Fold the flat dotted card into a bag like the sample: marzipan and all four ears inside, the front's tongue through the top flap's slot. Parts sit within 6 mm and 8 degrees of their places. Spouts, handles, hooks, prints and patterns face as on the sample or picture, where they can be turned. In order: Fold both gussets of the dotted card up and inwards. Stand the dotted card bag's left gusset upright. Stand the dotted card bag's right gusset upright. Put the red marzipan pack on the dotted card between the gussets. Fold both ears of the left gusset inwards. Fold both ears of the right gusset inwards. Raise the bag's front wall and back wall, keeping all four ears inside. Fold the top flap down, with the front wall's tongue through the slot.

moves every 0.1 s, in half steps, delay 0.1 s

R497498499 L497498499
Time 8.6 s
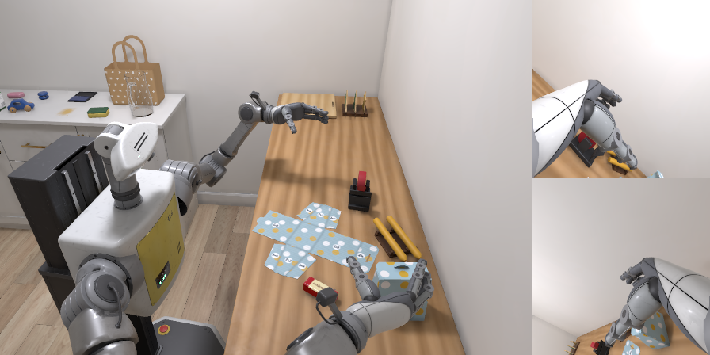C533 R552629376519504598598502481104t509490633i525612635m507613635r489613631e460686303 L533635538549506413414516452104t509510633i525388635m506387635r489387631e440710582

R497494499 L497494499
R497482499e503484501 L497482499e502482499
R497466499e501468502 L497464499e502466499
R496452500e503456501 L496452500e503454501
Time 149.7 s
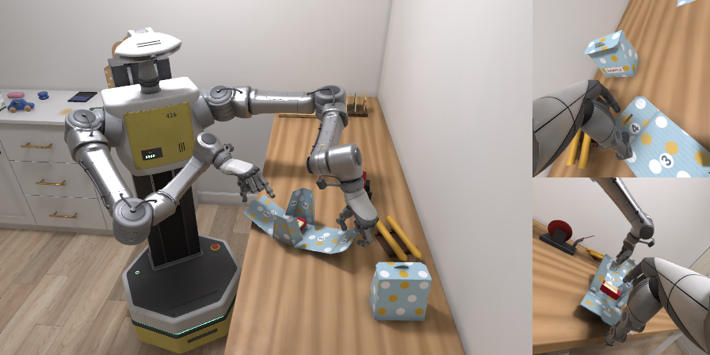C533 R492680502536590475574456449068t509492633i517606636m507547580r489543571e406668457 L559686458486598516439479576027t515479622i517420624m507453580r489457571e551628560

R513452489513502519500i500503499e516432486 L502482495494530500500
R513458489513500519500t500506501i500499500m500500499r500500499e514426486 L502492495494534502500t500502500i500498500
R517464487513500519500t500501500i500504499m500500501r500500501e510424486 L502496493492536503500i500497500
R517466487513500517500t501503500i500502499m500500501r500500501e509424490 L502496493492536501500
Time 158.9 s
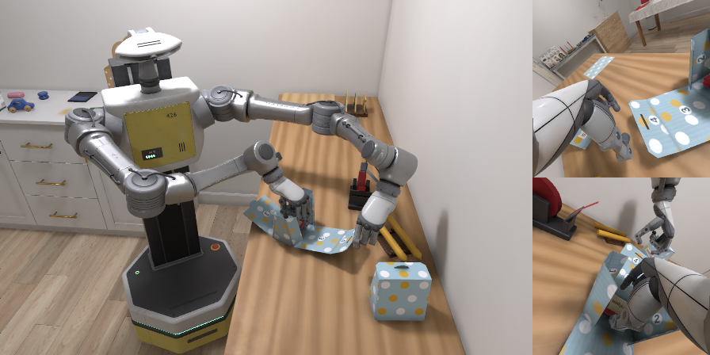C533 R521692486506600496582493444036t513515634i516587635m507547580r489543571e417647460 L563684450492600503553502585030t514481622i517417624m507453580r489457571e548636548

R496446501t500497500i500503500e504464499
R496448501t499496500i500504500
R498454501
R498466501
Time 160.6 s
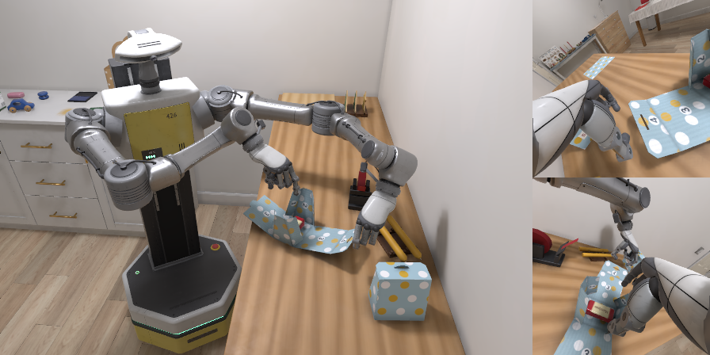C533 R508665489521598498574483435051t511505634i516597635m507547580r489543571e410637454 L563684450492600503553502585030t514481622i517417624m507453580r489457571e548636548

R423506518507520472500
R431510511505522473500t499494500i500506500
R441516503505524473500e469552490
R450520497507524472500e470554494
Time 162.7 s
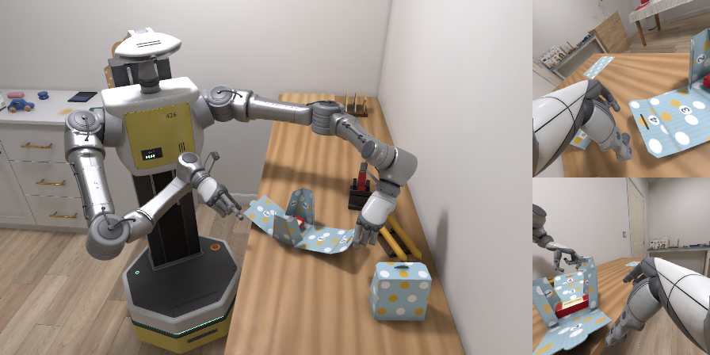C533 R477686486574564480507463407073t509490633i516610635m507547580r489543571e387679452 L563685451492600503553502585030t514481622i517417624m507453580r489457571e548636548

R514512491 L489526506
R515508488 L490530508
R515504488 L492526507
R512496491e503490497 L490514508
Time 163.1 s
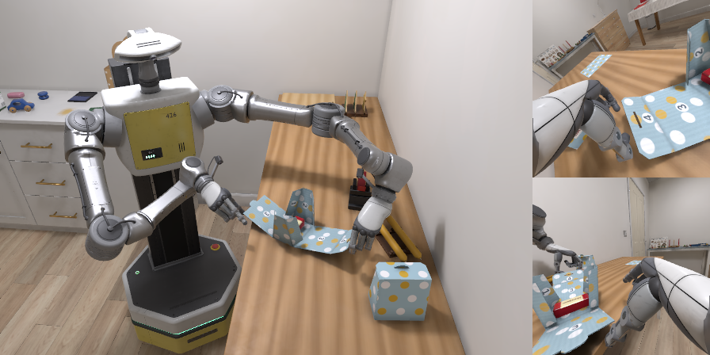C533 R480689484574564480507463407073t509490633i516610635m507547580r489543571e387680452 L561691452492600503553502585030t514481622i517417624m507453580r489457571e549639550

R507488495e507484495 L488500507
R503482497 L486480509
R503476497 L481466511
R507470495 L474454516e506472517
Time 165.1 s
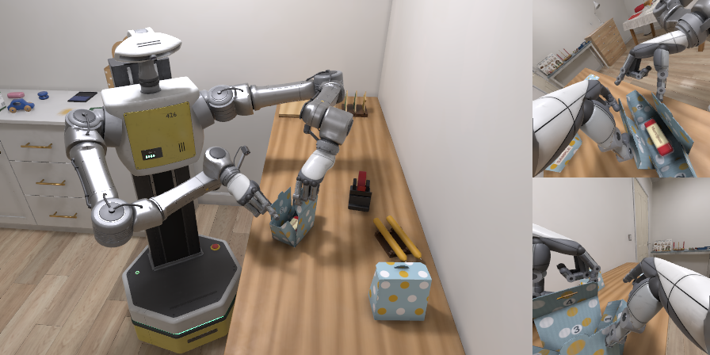C533 R503671468574564480507463407073t509490632i516610635m507547580r489543571e396664450 L525667477492600503553502585030t514481622i517417624m507453580r489457571e553622582

hold
R498498501t500502500 L496498501
Rt500504501 Li499501501
hold
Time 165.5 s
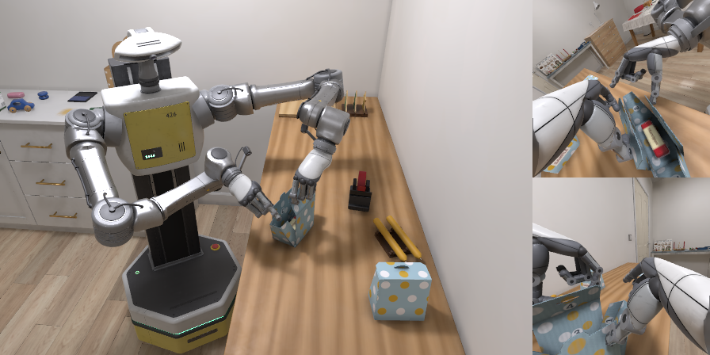C533 R504671468574564480507463407071t509491632i516610635m507547580r489543571e396664450 L524667478492600503553502585031t514482623i517416623m507453580r489457571e553621583

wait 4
Rt500501500
hold
Li500500499
hold
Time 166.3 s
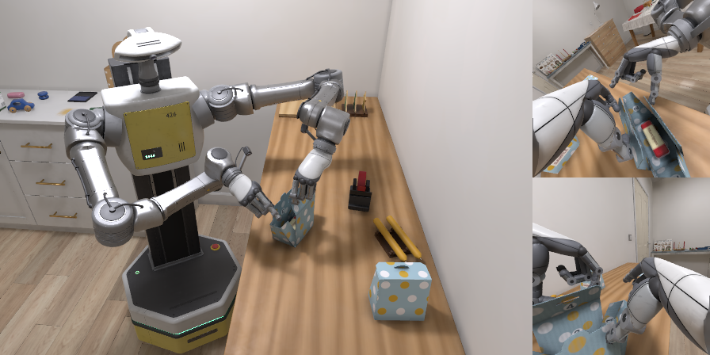C533 R504671468574564480507463407070t509493633i516610635m507547580r489543571e396664450 L524667478492600503553502585031t514482623i516417624m507453580r489457571e553621583

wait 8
Li500500501
hold
hold
hold
hold
hold
hold
hold
Li500499499
hold
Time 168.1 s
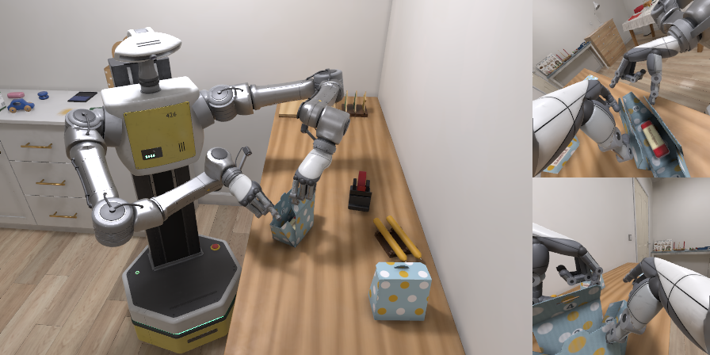C533 R504671468574564480507463407070t509493633i516610635m507547580r489543571e396664450 L524667478492600503553502585031t514482623i516417624m507453580r489457571e553621583

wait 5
Li500500501
hold
hold
Li501501500
hold
hold
hold
R500498500501494502500
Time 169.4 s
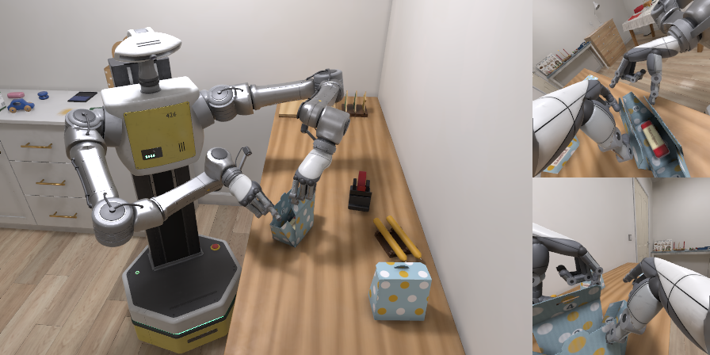C533 R504671468574564480507463407070t509493633i516610635m507547580r489543571e396664450 L524667478492600503553502585031t514482623i517417624m507453580r489457571e553621583

R503498501501488502500 Li500501500
R509498501503478501500
R513500500505468502500e464486477 Li499500500
R513500500506464504500e461478474
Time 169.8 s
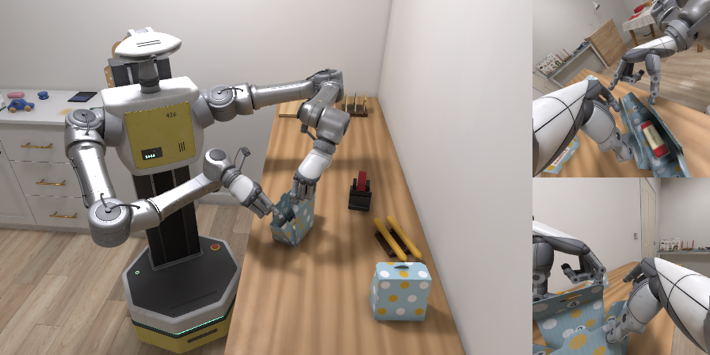C533 R506671468575565488516464408069t509493633i516610635m507547580r489543571e393663448 L524667478492600503553502585031t514482623i517417624m507453580r489457571e553621583

R513500501505464502500e462482478
R513500501505464502500
R513500501506462504500t500503501i500499500
R514502503507464508500
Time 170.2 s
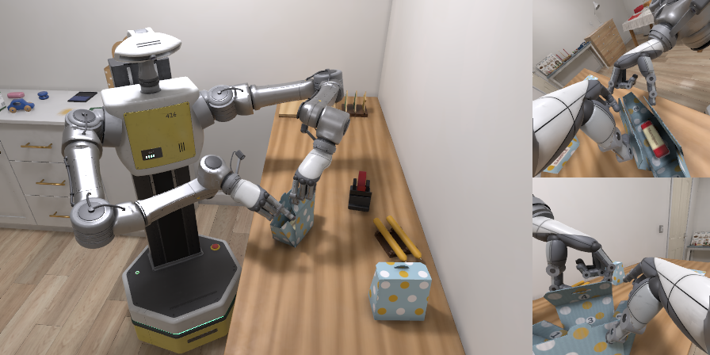C533 R509672469573568510541468414069t509493633i516610635m507547580r489543571e385659443 L524667478492600503553502585031t514482623i516417624m507453580r489457571e553621583

R512504504508466510500i500501500 Li500500499
R513504506510466511500e493450488
R511504507510466511500t500502501i500503499e496444489
R507502506508472510500t500503501i500501500e502448493
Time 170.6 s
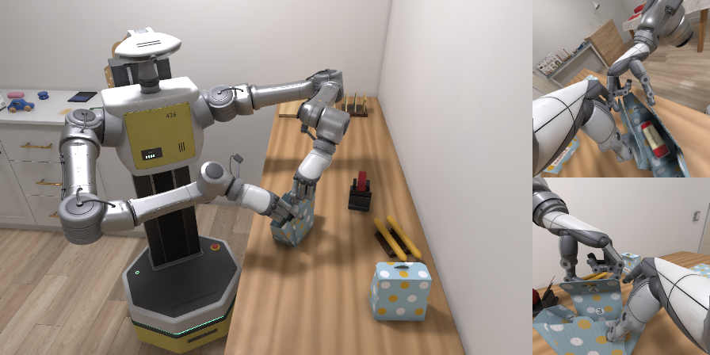C533 R512673471562571532564477426066t510495634i516608636m507547580r489543571e382651440 L524667478492600503553502585031t514482623i516417623m507453580r489457571e553621583

R502502506508480510500t500505501i500498501m500500498r500500498e505450496
R500502506507488508500t500504500m500500496r500500497 Li500500501
R500502504505492507500t500503500r500500497
R497500503502494506500t499501500m500500497r500500497
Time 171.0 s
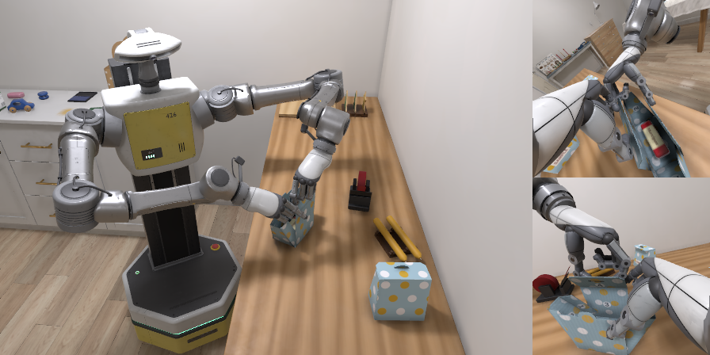C533 R513675473551573546576486437061t510499635i516605636m507547578r489543570e383641439 L523667478492600503553502585031t514482623i516417623m507453580r489457571e553621583

R497498503501496504500t500501500i500501500m500500497r500501497
Rt500501500
Rt500501500
Rt500502500
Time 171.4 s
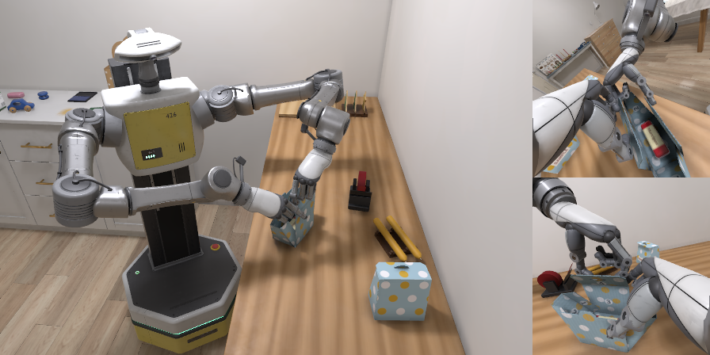C533 R513675473547574548579489439061t510499634i516605637m507547574r489544566e383638439 L524667478492600503553502585031t514482623i516417624m507453580r489457571e553621583

Rt500502500
Rt500502500
Rt500502500i500499500
Rt500502500
Rt500501500 L498498501
R496500501 L500496500
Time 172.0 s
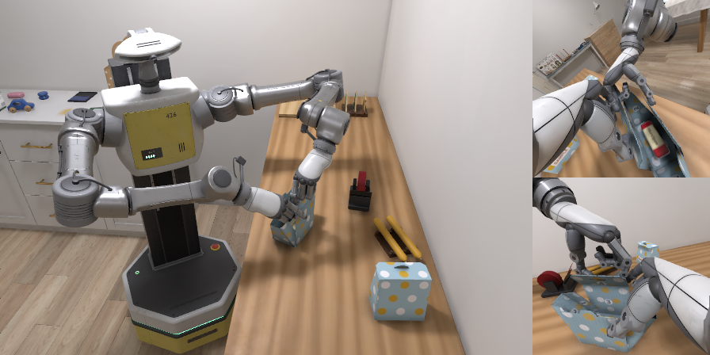C533 R513675473547574548578489439059t510501634i516604637m507547574r489544566e383638439 L524667478492600503553502585031t514482623i516417624m507453580r489457571e553621583

Rt500499500i500502500m500500502r500500501 L505492502
R496500500r500500502 L512486504
R494500500m500500502 L518486508t499503503i500496503
R494500502r500500502 L518490515
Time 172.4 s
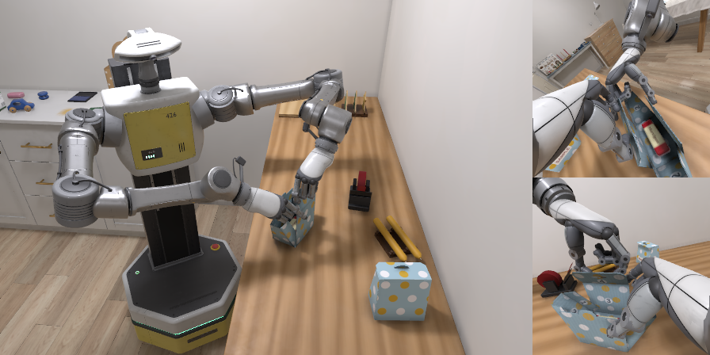C533 R513675473547574548578489439061t510500634i516606636m507547575r489544567e383638439 L525666478492600503553502585031t514482623i516417624m507453580r489457571e553621583

R494500502t500501500m500500501 L517494517
Ri500499500 L517494517t499502503i500497504
R494500502m500500501 L517494517i500498502
R494502502 L517494517t499505505i500496505
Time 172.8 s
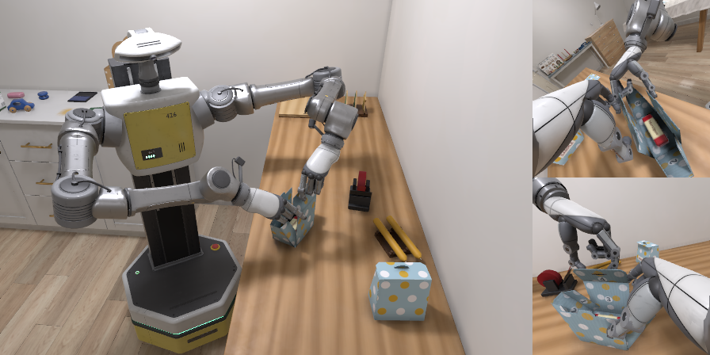C533 R512676473548574548578489439061t510500634i516606636m507547577r489544569e383638439 L530665481492600503553502585037t513486627i516412628m507453580r489457571e552620587

L517494517t500501501i500499501
R496500500 L518496519501498502500t499504504i500497504e497488510
L518498519502492506500t499502501i500499501e496490518
L517498522502480510500t499504503i500496503
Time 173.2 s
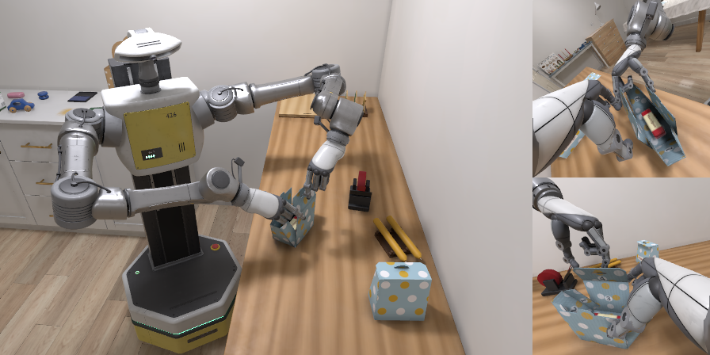C533 R512676473547574548579489439060t510500634i517606636m507547577r489544569e382639439 L534664485491600503553502585042t512489631i516408632m507453580r489457571e552618590

L515502524502472516500t499505501i500495501
L511504524501468519500t499505501i500496501
L510504520501468519500t500501500i501500500
L507504519501468521500t499503500i500497500
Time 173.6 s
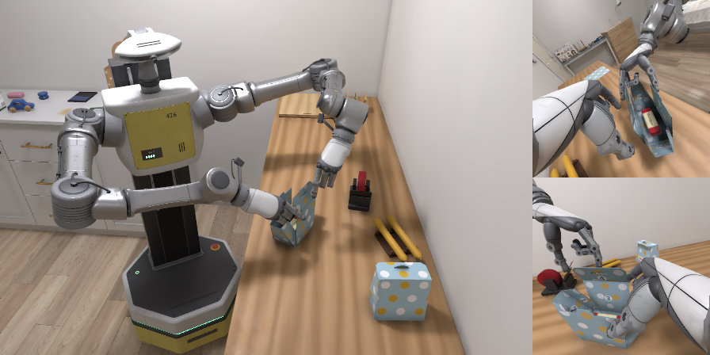C533 R512676473547574548579489439060t510500634i517606636m507547577r489544569e382639439 L537665489480598502536506593051t511495634i516403635m507453580r489457571e550616598

L507504519501468521500
L508506521503468518500
L510504520503468518500
L507504519501466519500t499502500i500498500
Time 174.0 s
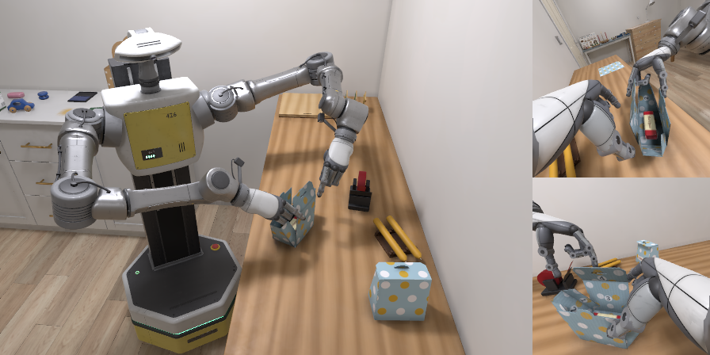C533 R512676473547574548579489439060t510500634i517606636m507547577r489544569e382639439 L539666494464593495508508599055t511498634i516400635m507453580r489457571e547612608

L507506519501466521500
L508506521501468521500
L508504521501468519500t500502500i501499500
L506506521501468519500t499502500i500498500
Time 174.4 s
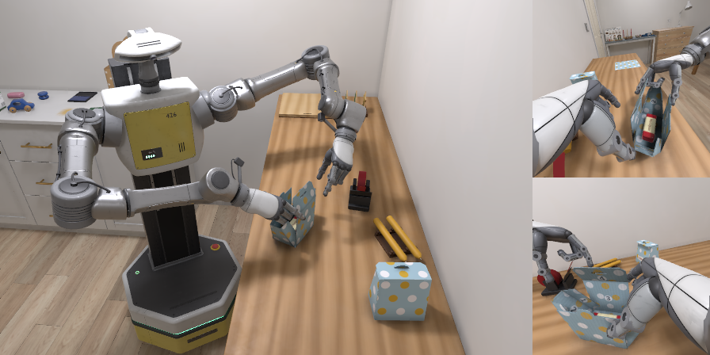C533 R512676473547574548579489439061t510500634i517606636m507547577r489544569e382639439 L541667497452587486482506598058t510500634i516398635m507453580r489457571e543608615

L503510520503468518500
L504520518503470518500t500501500
L499534509501478515500
L495546498500488506500
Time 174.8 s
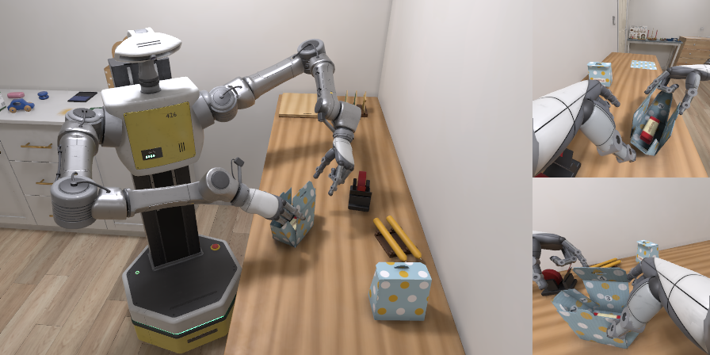C533 R512676473547574548578489439061t510500634i517606636m507547577r489544569e382639439 L542671501445580475459501591061t510502634i516396635m507453580r489457571e541606619

L489544487
L483526478
L476506470
L475492467
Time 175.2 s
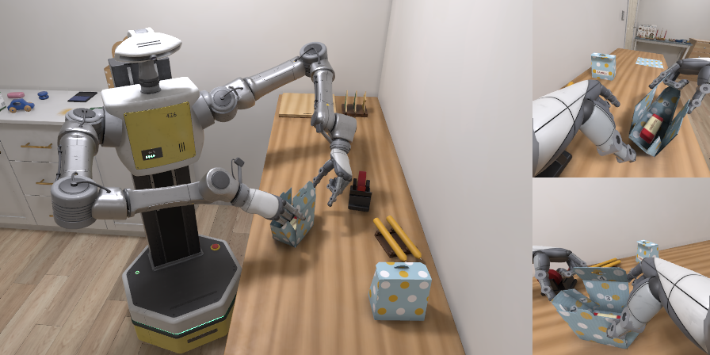C533 R512676473547574548578489439061t510500634i517606636m507547577r489544569e382639439 L540679497444579473457500590061t510502634i516396635m507453580r489457571e543610615

L474488465
L475488467
L479490472
L483492477
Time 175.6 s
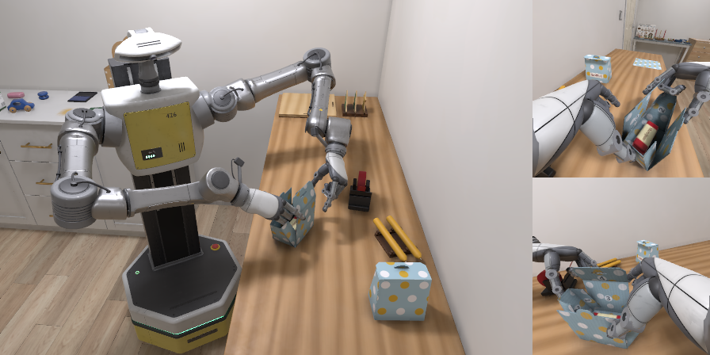C533 R512676473547574548578489439061t510500634i517606636m507547577r489544569e382639439 L536677490445579474457500590061t510502634i516396635m507453580r489457571e546613612

L485494482
L489496487
L491496493
hold
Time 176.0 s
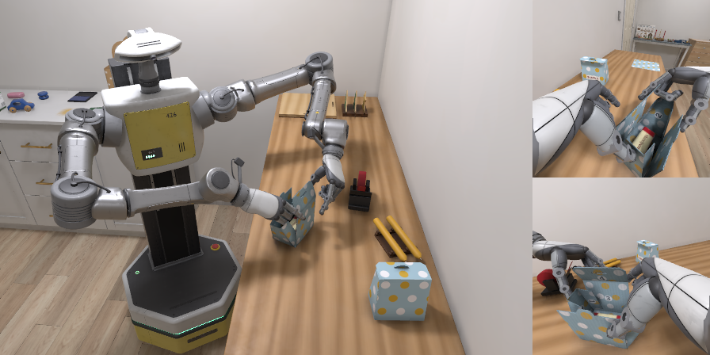C533 R512676473547574548578489439061t510500634i517606636m507547577r489544569e382639439 L533676486445579473457500590061t510502634i516396635m507453580r489457571e547615609

hold
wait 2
Rt500502500i500498500
Rt500507500i500494501m500500499r500500499
Rt500511501i500489502m500500497r500500497
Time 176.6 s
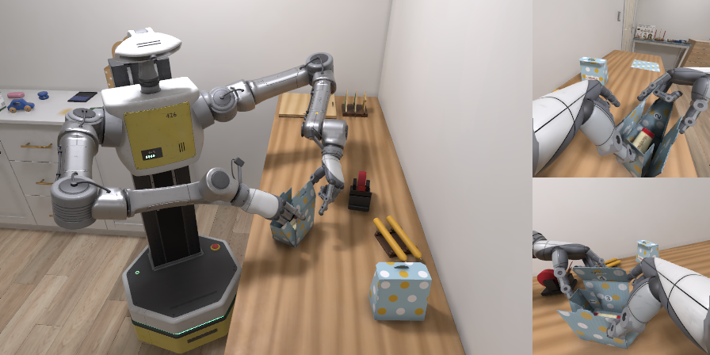C533 R512676473547574548578489439060t510500634i517605636m507547577r489544569e382639439 L533676485445579473457500590061t510502634i516396635m507453580r489457571e547616609

Rt500511501i500490502
Rt499510500i500491500m500500497r500500497
Rt498507499m500500497r500501497
Rt498506499i500496499m500500497r500501497
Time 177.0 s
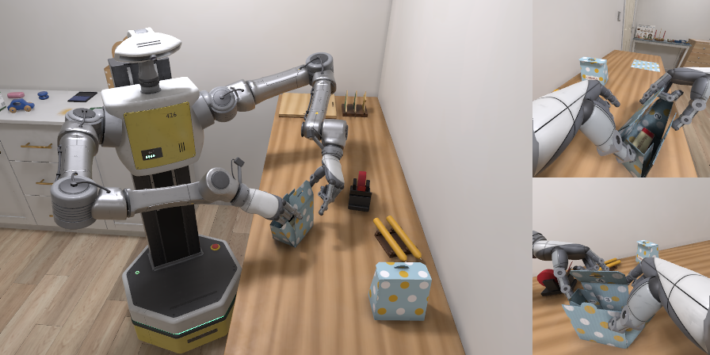C533 R512676473547574548578489439041t512512635i517592638m507547573r489544565e382639439 L533676485445579473457500590061t510502634i516396635m507453580r489457571e547616609

Rt498507499i500494499m500500497r500501497
Rt498508499i500492499m500500497r500501497
Rt498509499i501492499m500501497
Rt499513498i501488498r500501499
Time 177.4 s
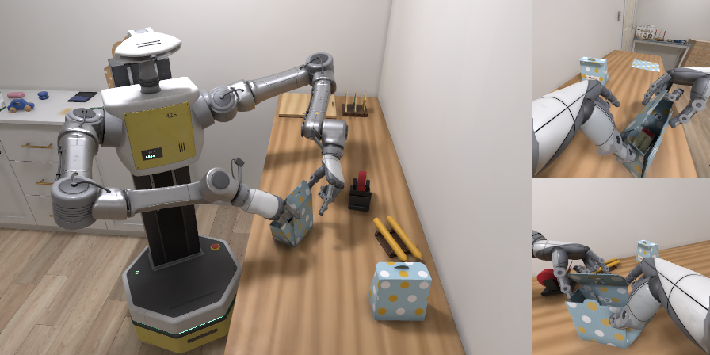C533 R512676473547574548578489439031t513519634i517585636m507547569r489546561e382639439 L533676486445579473457500590061t510502634i516396635m507453580r489457571e547616609

Rt498513498i501488498m500501499
Rt498512498i501489498
Rt497511498i500490498
Rt497511498i501489498
